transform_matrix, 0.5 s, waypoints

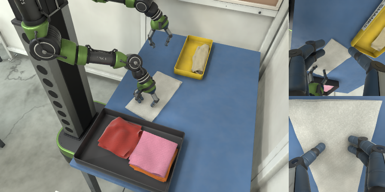R 418 -50 18, 0 0 -100, -99 13 0, 47, tips 0 -33 146, 12 31 146, -12 30 146. L 374 244 152, 11 -10 -99, 90 42 6, 49, tips 0 33 146, 12 -33 147, -12 -33 147. Base. Camera 689 -718 892, -25 60 -75, 92 39 0
right matrix: -0.126 -0.992 0.000 0.418 -0.992 0.126 0.000 -0.050 0.000 0.000 -1.000 0.018; gripper: 0.047; thumb: 0.000 -0.033 0.146; index: 0.012 0.031 0.146; middle: -0.012 0.030 0.146
left matrix: -0.412 0.905 0.110 0.374 0.901 0.423 -0.103 0.244 -0.139 0.057 -0.989 0.152; gripper: 0.049; thumb: 0.000 0.033 0.146; index: 0.012 -0.033 0.147; middle: -0.012 -0.033 0.147
base: 0.000 0.000 0.000

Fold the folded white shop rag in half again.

right matrix: -0.334 -0.943 -0.001 0.397 -0.943 0.334 0.002 -0.045 -0.001 0.002 -1.000 0.016; gripper: 0.050; index: 0.012 0.033 0.147; middle: -0.012 0.035 0.147
left index: 0.012 -0.032 0.146; middle: -0.012 -0.034 0.147
